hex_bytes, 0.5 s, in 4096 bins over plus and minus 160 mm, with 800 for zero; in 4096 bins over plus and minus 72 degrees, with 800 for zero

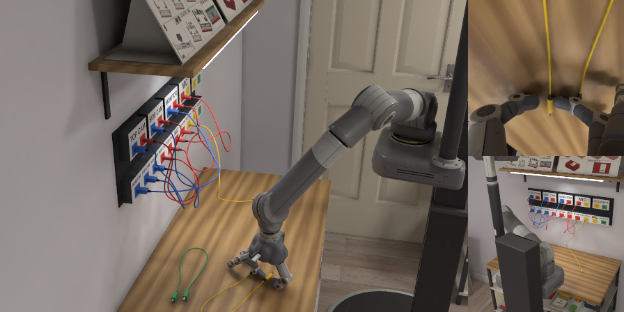R 112 1068 1385, 1 99 12, -75 -7 66, 23, tips 0 -23 157, 30 125 157, 0 23 160, -30 125 157. Base. Camera 1852, 0 42 91, 100 -1 0

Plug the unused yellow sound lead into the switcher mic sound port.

7E782C8427F98057B0D4E8007F4800800800800800800800800800800800800800
